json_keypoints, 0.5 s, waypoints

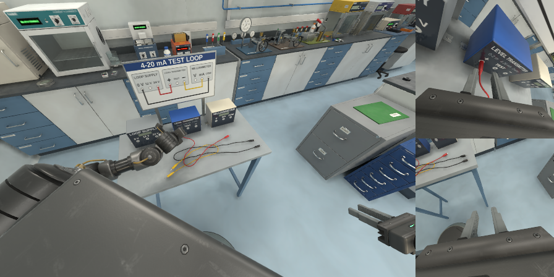R 429 -362 167, 54 46 -71, 64 -76 0, 30. L 540 400 85, 76 28 -58, 60 -63 49, 30. Head 25 49. Camera 121 33 659, 59 27 -76, 42 -91 0
{"right": {"points": [364.8, -416.7, 252.1, 413.4, -342.8, 167.2, 445.4, -380.8, 167.0]}, "left": {"points": [448.7, 367.0, 155.0, 555.3, 384.8, 97.4, 525.5, 416.0, 73.1]}, "head": [0.433, 0.860]}

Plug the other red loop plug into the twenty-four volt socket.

{"right": {"points": [364.8, -417.0, 252.0, 413.3, -343.1, 167.1, 445.3, -381.1, 166.9]}, "left": {"points": [484.9, 312.7, 163.4, 587.6, 289.0, 100.9, 577.3, 335.2, 86.2]}}
